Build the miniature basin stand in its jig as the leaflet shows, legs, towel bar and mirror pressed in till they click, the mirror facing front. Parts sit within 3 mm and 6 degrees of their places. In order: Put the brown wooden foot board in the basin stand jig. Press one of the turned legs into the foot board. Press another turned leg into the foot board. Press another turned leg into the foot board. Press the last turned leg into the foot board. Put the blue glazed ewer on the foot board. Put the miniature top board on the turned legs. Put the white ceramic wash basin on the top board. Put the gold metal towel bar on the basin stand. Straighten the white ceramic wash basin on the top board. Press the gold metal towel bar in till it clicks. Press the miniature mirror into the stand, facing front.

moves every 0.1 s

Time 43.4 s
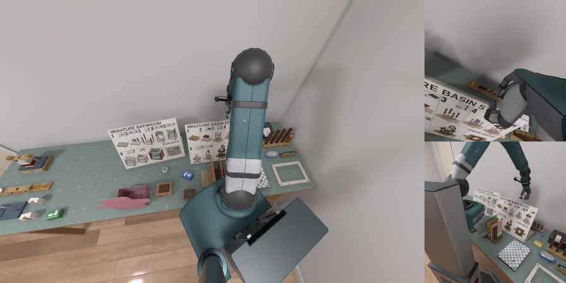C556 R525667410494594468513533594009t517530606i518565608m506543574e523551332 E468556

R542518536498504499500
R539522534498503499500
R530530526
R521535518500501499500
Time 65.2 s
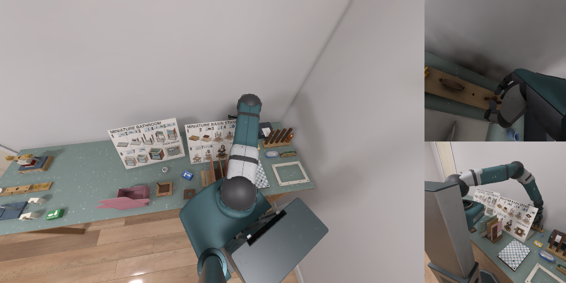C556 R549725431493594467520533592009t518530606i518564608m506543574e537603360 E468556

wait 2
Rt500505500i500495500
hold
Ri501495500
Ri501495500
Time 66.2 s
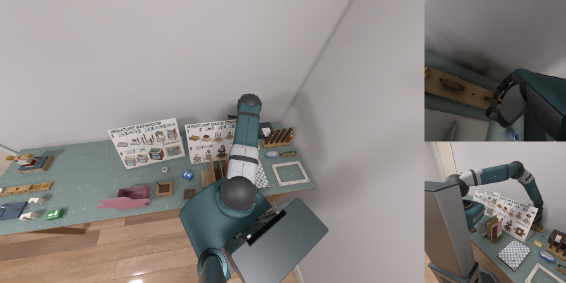C556 R549725431493594467520533592002t518534606i518558608m506543574e537603360 E468556

Rt500501499i500497499m500500497
hold
Rm500501498
hold
Rm500500499
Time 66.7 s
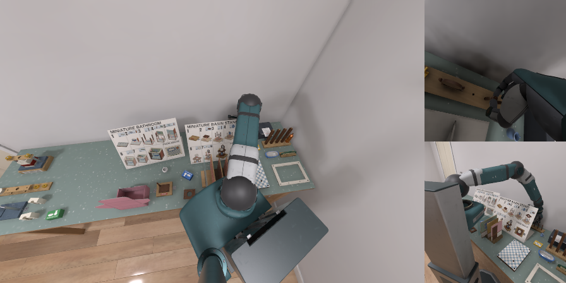C556 R549725431493594467520533592002t518534606i518557608m507544570e537603360 E468556

hold
R500497500
R500495500
R500494500
R500494500
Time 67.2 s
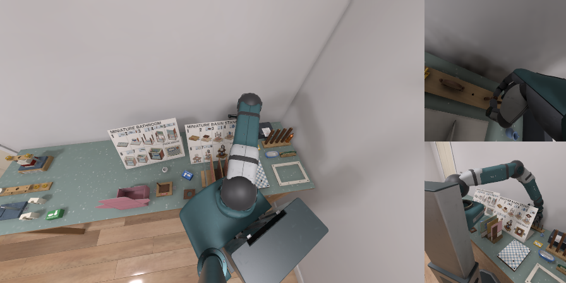C556 R549723431493594467520533592001t518534606i519556608m507544569e537602360 E468556

R500496500t500502499i500498499
hold
Rt500501500
hold
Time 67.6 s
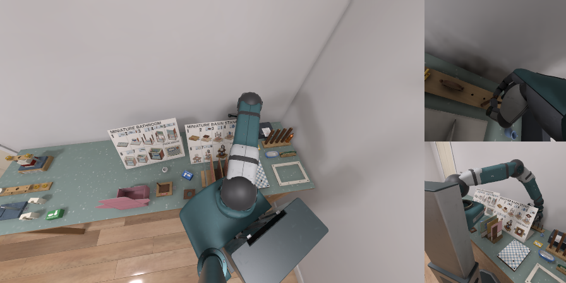C556 R549722431493594467520533592000t518535606i519556607m507543569e536601360 E468556

Rt500502500i500498499
Rt500504498i501495498m500500499
Rt500507497i501493497m500500497
hold
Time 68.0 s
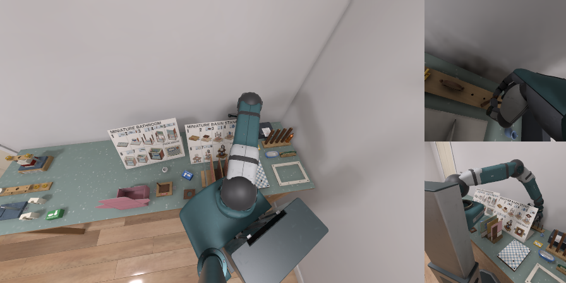C556 R549723431493594467520533592000t518535605i519555607m507543568e536601360 E468556

Rt501507497m500500497
Rm500500497
hold
Rm500501498
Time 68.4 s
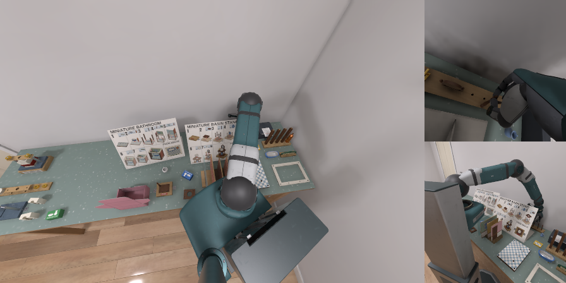C556 R549723431493594467520533592000t518536606i519555608m507544564e536601360 E468556

hold
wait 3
R500486500
R500472500
R500461500
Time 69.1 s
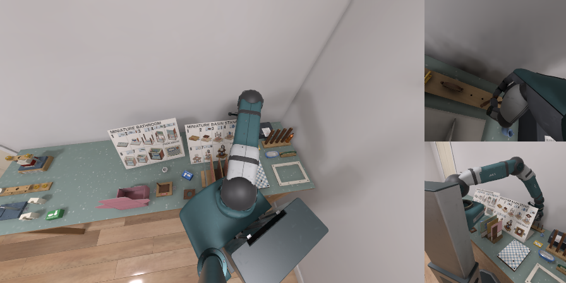C556 R549717431493594468520533592000t518536606i519555608m507545563e536596359 E468556

R500458499
R500455500
R500456500
R499455500
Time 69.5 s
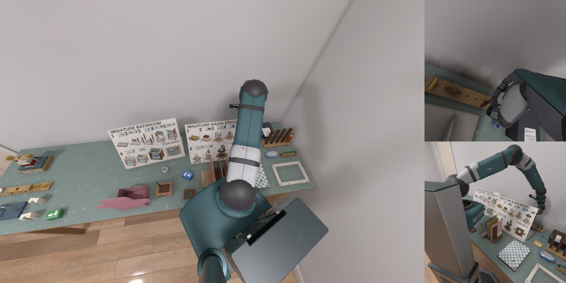C556 R549701431493594468521533592000t518536606i519555608m507545563e535583355 E468556

R497455499
R493456497500499500500
R490457496500498500500
R485459494501497500500
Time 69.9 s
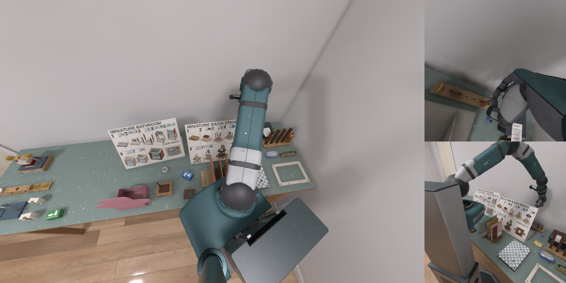C556 R547682430493595468520532593000t518536606i519555608m507545563e533570348 E468556

R479460492501497500500
R471460488501495500500
R465461485502494500500
R458466482502493500500
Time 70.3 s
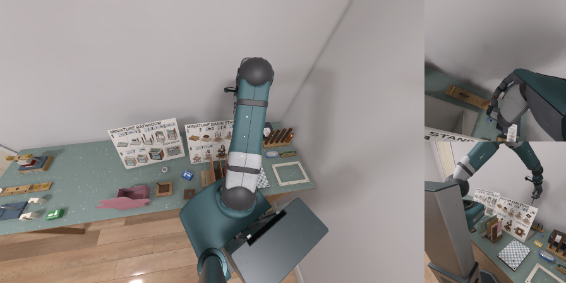C556 R537665426496595470514530594000t518536606i519555608m507545563e527557339 E468556

R454471481503492500500
R451477479503491500500
R450482476503490500500
R449488473503490500500
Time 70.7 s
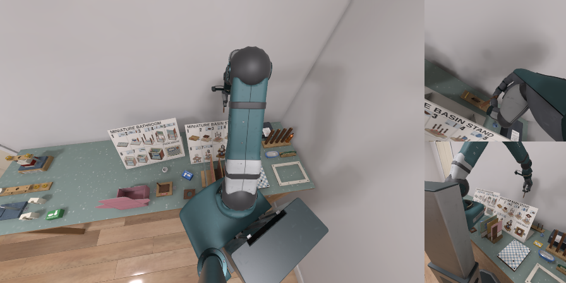C556 R516653417500597476501524597000t518536606i519555608m507545563e519547327 E468556

R450494470503490501500
R451502467503490501500
R453509465503490501500
R456516463503490501500
